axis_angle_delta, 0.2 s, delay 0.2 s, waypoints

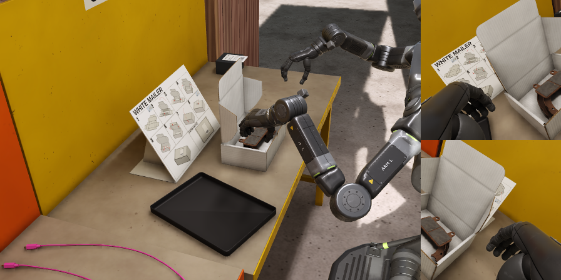R 499 -204 1010, 16 25 -96, 94 27 22, 48, tips 15 15 125, 21 78 126, 4 78 125, -13 79 122, -27 80 109. L 501 237 1008, 15 -26 -96, -94 28 -22, 48, tips 15 -15 124, 21 -78 126, 4 -78 125, -12 -79 122, -28 -81 109. Base. Camera 93 1512 1810, 35 -78 -52, -92 -39 -5

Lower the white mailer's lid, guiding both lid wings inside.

right position: 11.1 -0.8 1.9; rotation: 0.77 -0.15 0.62 6.2; gripper: 4.9; thumb: 0.0 0.0 0.0; index: 0.0 0.0 -0.1; middle: 0.0 0.0 0.0; ring: 0.0 0.0 0.1; little: 0.0 0.0 0.0
left position: 11.0 0.8 1.9; rotation: -0.80 -0.14 -0.58 6.1; gripper: 4.8; thumb: 0.0 0.0 0.0; index: 0.0 0.0 0.0; middle: 0.0 -0.1 0.0; ring: 0.0 0.0 0.0; little: 0.0 0.0 0.0
base: 0.0 0.0 0.0
